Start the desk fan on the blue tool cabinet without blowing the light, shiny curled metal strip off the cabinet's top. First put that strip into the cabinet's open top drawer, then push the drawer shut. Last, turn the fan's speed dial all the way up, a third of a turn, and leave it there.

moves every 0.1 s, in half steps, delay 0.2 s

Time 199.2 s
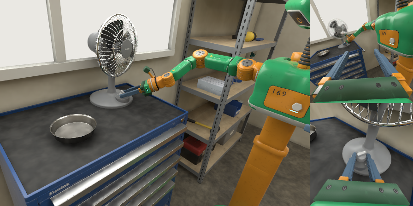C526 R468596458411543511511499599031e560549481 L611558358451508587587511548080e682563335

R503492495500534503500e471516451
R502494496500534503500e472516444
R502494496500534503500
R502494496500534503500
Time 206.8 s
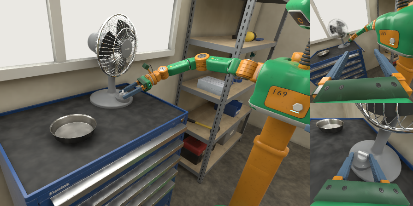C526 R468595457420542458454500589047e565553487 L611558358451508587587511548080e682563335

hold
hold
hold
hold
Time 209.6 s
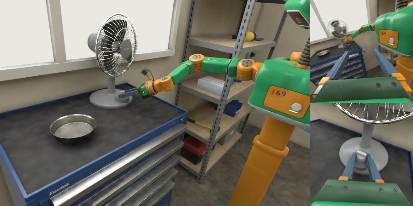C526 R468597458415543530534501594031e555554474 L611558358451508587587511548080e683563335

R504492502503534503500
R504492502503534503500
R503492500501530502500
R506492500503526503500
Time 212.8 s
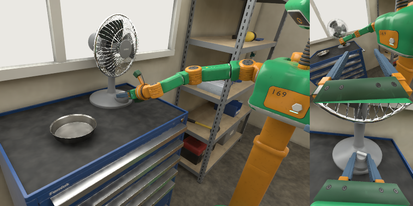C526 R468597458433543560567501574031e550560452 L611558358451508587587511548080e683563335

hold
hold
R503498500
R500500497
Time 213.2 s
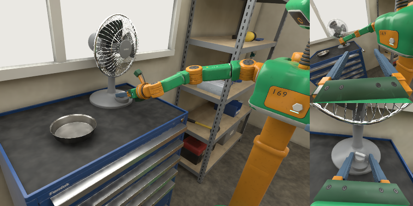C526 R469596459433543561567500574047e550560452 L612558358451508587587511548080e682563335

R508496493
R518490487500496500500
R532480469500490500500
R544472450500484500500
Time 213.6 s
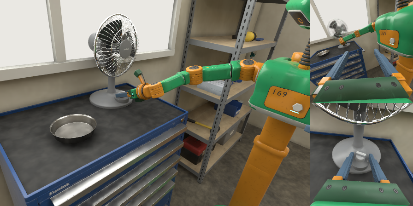C526 R470595457432543560567500575047e550559453 L611558358451508587587511548080e682563335

R545468434500478500500
R539470423500474500500
R532472418500472500500
R531474420500472500500
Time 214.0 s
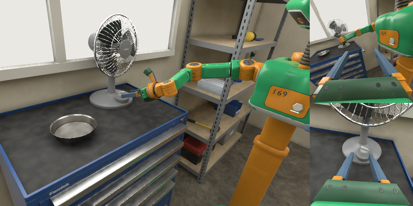C526 R478589444424542549554500584047e550557458 L611558358451508587587511548080e682563335

R525478438500478500500
R518486460500486500500
R510492481500492500500
hold
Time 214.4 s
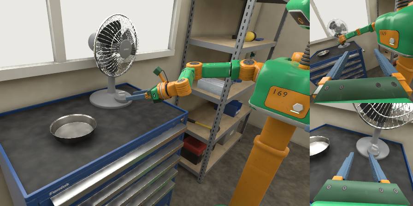C526 R483584430417542536540500592047e550557458 L611558358451508587587511548080e682563335

hold
hold
hold
hold
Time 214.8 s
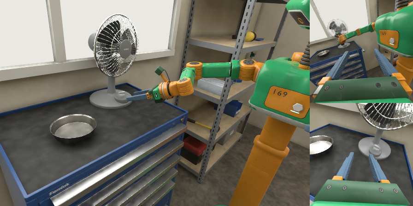C526 R484584429416542535539500592047e550557458 L611558358451508587587511548080e682563335

hold
hold
hold
hold
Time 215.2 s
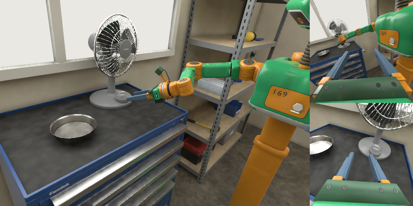C526 R484584429416542535539500592047e550557458 L611558358451508587587511548080e682563335

hold
hold
hold
hold
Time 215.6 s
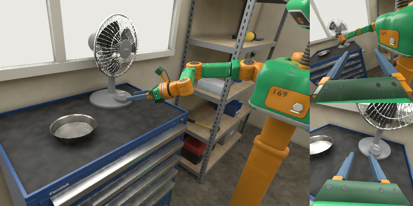C526 R484584429416542535539500592047e550557458 L611558358451508587587511548080e682563335

hold
hold
hold
hold
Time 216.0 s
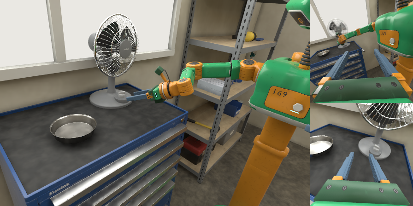C526 R484584429416542535539500592047e550557458 L611558358451508587587511548080e682563335

hold
hold
hold
hold
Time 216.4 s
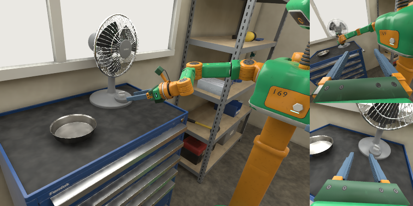C526 R484584429416542535539500592047e550557458 L611558358451508587587511548080e682563335

done
